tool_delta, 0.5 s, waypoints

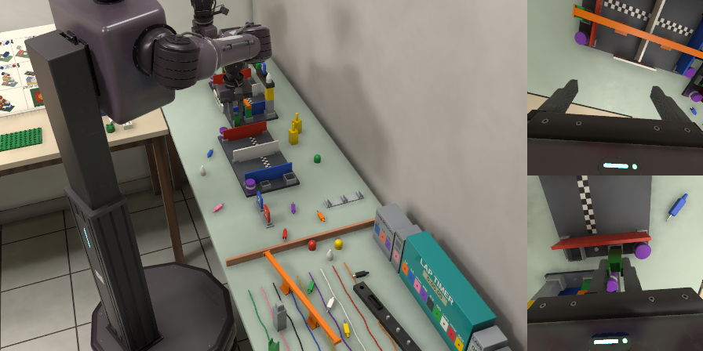R -125 1093 1628, 0 100 0, -95 0 -32, 20. L -233 990 1879, 0 100 0, 51 0 -86, 110. Base. Camera 1963, -2 64 77, 100 3 0

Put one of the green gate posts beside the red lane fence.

R502500504500500500489 L500500500 B500500500
